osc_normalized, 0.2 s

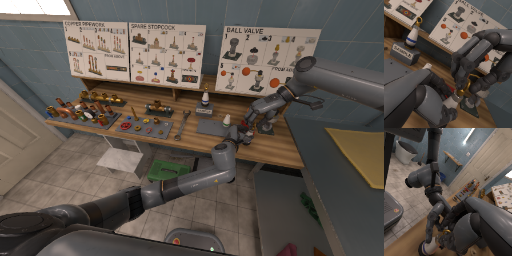R 539 -200 136, -3 7 -100, -16 98 7, 17, tips 17 30 123, 25 64 125, 6 64 124, -13 40 66. L 543 -193 71, 36 -85 -39, -92 -39 0, 21, tips 17 -27 123, 25 -63 125, 6 -66 124, -13 -42 57. Camera 128 11 515, 68 9 -73, 13 -99 0

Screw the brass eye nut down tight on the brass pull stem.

[0.002, -0.005, 0.002, 0.003, -0.001, -0.024, 0.68, -0.001, 0.012, 0.000, 0.001, -0.013, 0.000, 0.000, -0.007, 0.000, 0.000, 0.000, 0.000, 0.000, 0.000, 0.000, 0.000, 0.000, 0.000, 0.87, 0.000, 0.000, 0.000, 0.000, 0.000, 0.000, 0.000, 0.000, 0.000, 0.000, 0.000, 0.000]
